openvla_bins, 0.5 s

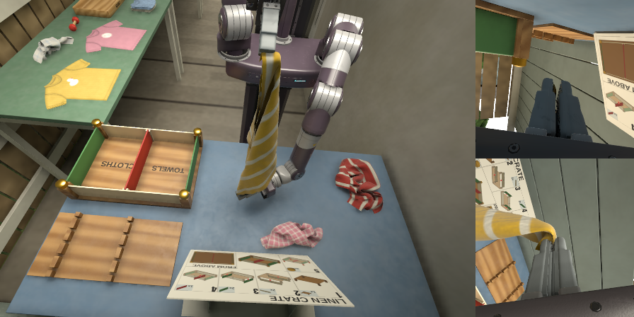R 54 -205 405, -10 99 -6, 3 -6 -100, 3. L 8 132 802, -91 41 -9, 40 78 -49, 8. Base. Camera 1644, 6 -55 -83

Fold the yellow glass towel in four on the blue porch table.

128 128 128 128 128 128 16 128 128 128 129 128 128 7 128 128 128
